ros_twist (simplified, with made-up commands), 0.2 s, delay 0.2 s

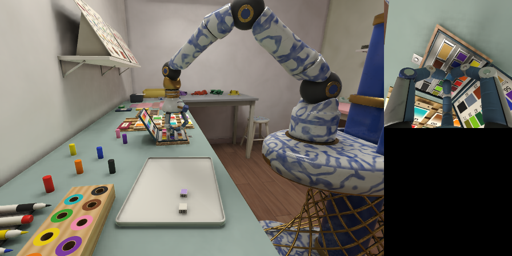R 550 -165 35, 0 -1 -100, 100 10 0, 15, tips 0 -14 131, 15 6 133, -15 6 132. Base. Camera 503 592 277, -4 -96 -29, -100 4 0

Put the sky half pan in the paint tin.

twist: {linear: {x: 0.000, y: 0.000, z: 0.000}, angular: {x: 0.00, y: 0.00, z: 0.00}}
gripper: {position: 0.000}
thumb: {thumb_x: 0.000, thumb_y: 0.000, thumb_z: 0.000}
index: {index_x: 0.000, index_y: 0.000, index_z: 0.000}
middle: {middle_x: 0.000, middle_y: 0.000, middle_z: 0.000}
cmd_vel: {linear: {x: 0.000, y: 0.000}, angular: {z: 0.00}}
